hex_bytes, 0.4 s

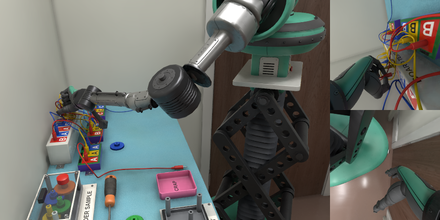R 457 869 1138, 64 73 -24, -63 68 37, 96, tips 15 -12 123, 21 106 124, 4 106 125, -13 107 122, -28 104 102. L -391 405 900, -89 43 12, -11 5 -99, 1, tips 18 -34 107, 19 -56 108, 7 -44 65, -10 -42 58, -21 -41 52. Base. Camera 1319, -1 42 91, 100 3 0

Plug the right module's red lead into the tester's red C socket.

800800800800800800000800800800800800800800800800800800800800800800845807826800800800FEA800800800800800800800800800800800800800800800800800800
